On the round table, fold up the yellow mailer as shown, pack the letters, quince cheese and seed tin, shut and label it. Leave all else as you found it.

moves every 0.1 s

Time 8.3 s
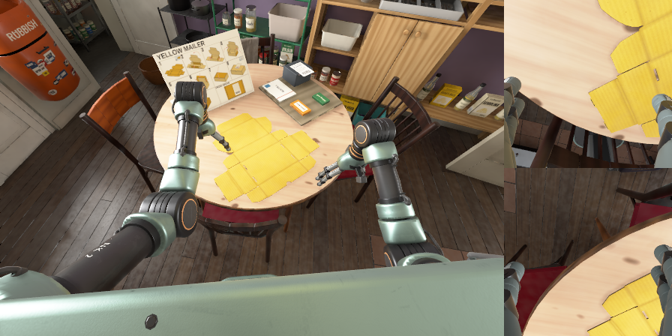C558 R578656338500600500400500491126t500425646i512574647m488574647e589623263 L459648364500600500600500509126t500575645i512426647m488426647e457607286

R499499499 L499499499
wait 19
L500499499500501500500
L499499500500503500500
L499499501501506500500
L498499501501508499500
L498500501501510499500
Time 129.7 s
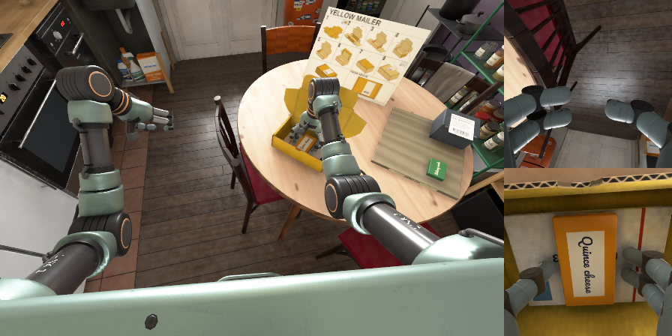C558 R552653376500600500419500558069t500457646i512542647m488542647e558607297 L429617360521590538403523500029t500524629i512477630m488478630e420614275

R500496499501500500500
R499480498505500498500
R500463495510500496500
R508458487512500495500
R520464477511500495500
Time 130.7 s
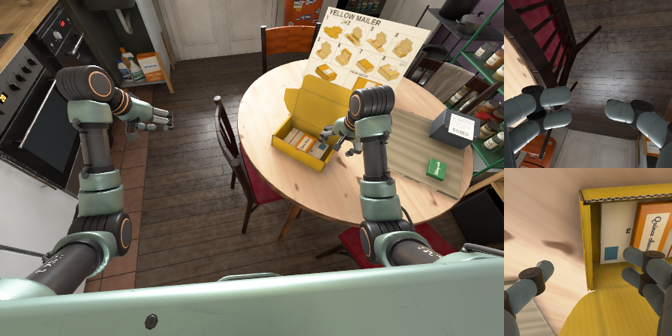C558 R574635355506597524419490557069t500456646i512543646m488542647e582620275 L429617361521590538403523501029t500524629i512477630m488478630e420614276

R555496466496500499500
R558497473495500498500
R560498480495500498500
R562499488496500499500
R565499495496499500500
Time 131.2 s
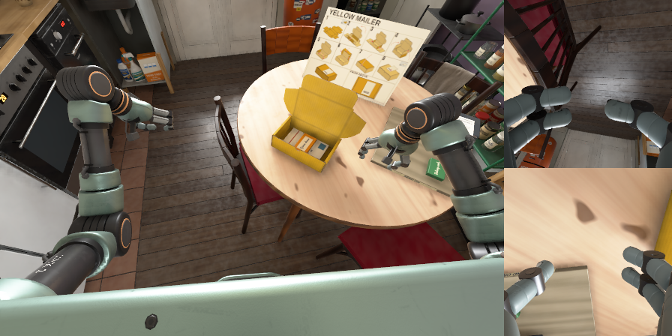C558 R604634343508598517418497558069t500456646i512543646m488542647e622599260 L429617361521590538403523501029t500524629i512477630m488478630e420614276

R567499501496499500500
R565500505497499500500
R566500506497499500500
R564500505498498500500
R567500505498498500500
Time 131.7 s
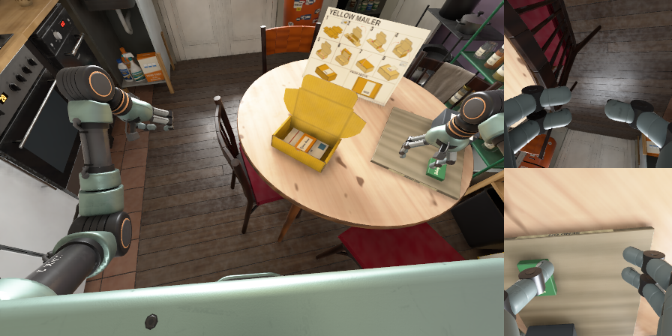C558 R639635345507599511417499556069t500456646i512543646m488542647e631584259 L429617361521590538403523500029t500524629i512477630m488478630e420614276

R566500506
R557500505498499500500
R542500503
R524500502499499499500
hold
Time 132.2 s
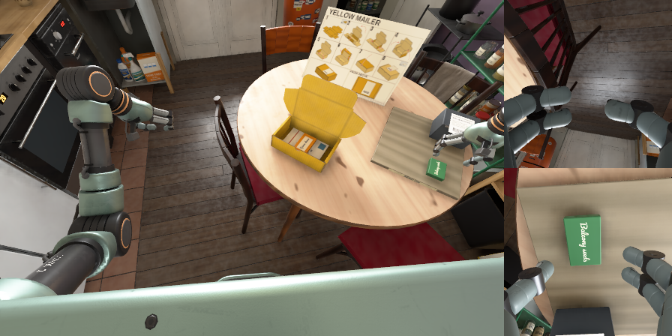C558 R665635348505599509416499554069t500456646i512543646m488542647e626584271 L429617361521590538403523500029t500524629i512477630m488478630e420614275

hold
hold
hold
hold
hold
R497498498
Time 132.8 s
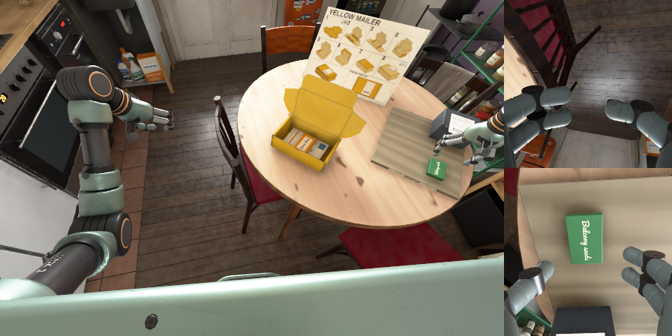C558 R665635348506599509416500554069t500456646i512543646m488542647e626584272 L429617361521590538403523500029t500524629i512477630m488478630e420614276

hold
hold
hold
R503511501497501502500
R505524502493501505500
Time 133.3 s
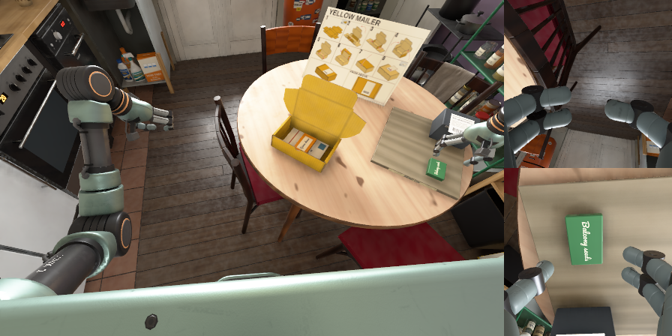C558 R665635348506599509416501554069t500456646i512543646m488542647e625585274 L429617361521590538403523500029t500524629i512477630m488478630e420614276

R502529503493501505500
R500525502496500503500
R499522500498500501500
R499521499
R499515498
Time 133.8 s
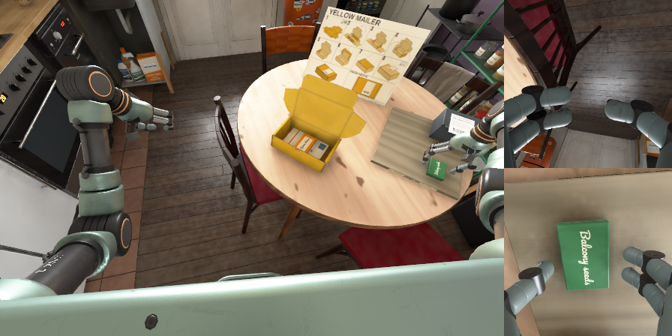C558 R666651349499600500417500555069t500456646i512543646m488542647e617583287 L429617361521590538403523500029t500524629i512477630m488478630e420614275

hold
hold
hold
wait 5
Rt500505500i500495500m500495500
Rt500512500i500488500m500488500
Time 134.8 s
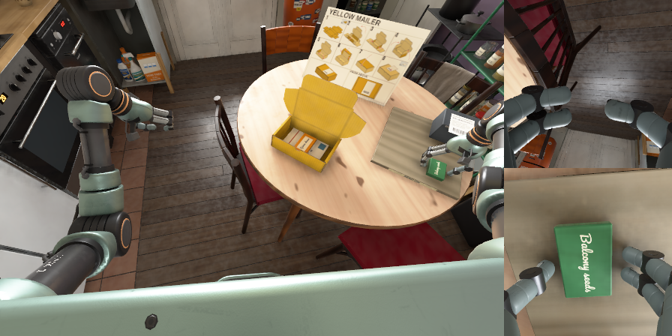C558 R666652349500600500417500555065t500459646i512540647m488540647e617583287 L429617361521590538403523500029t500524629i512477630m488478630e420614275

Rt500512500i500488500m500488500
Rt500512500i500488500m500488500
Rt500505500i500496500m500497500
Rt500504498i500499499m500498499
Rt500507498i500497499m500496499
Rt500509498i500494499m500493499
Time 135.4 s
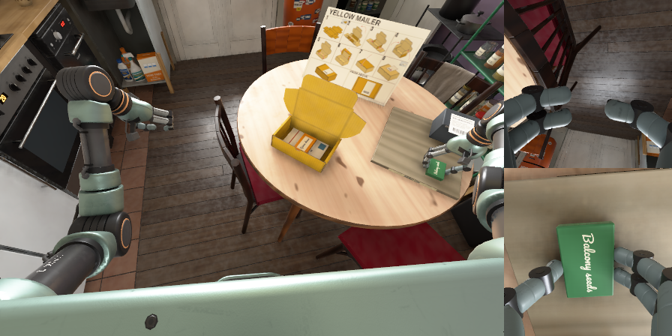C558 R666653349500600500417500555049t500467645i512533647m488533647e617583287 L429617361521590538403523500029t500524629i512477630m488478630e420614275

R499494499m500493499
R499479498t500509498i500492499m500492498
R498463498
R494455497
R485459497501500500500
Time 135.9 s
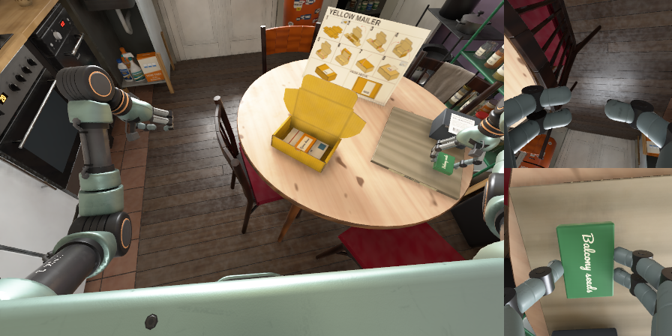C558 R666641349500600500417500555048t500467645i512532647m488532646e620583283 L429617361521590538403523500029t500524629i512477630m488478630e420614275

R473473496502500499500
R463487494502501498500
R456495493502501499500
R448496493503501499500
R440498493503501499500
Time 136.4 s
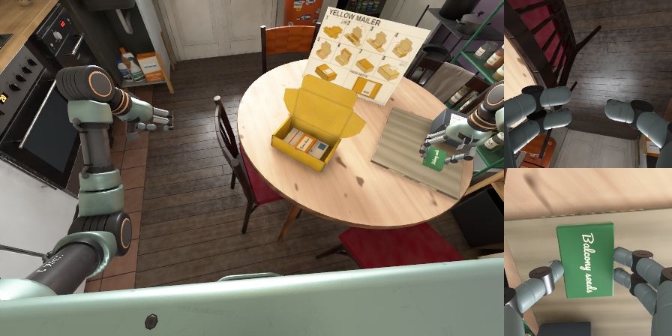C558 R647633347503600504417501556048t500467645i512532647m488532646e626587268 L429617361521590538403523500029t500524629i512477630m488478630e420614276

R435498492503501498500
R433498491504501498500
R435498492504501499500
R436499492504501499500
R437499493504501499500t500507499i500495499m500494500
